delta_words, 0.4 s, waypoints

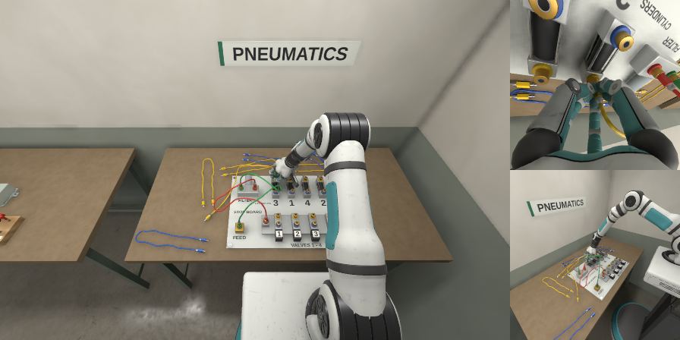R 109 856 672, -33 92 20, -80 -39 45, 7, tips 0 -7 144, 10 -1 145, 10 10 146, -9 11 145, -9 -1 145. Base. Camera 934, 0 77 64, 100 0 0

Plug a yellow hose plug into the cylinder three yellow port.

R left 1 down 5 away 1 tipaway 0 open 38t500532469i454513446m471462448r528463450l545511446 B500500500
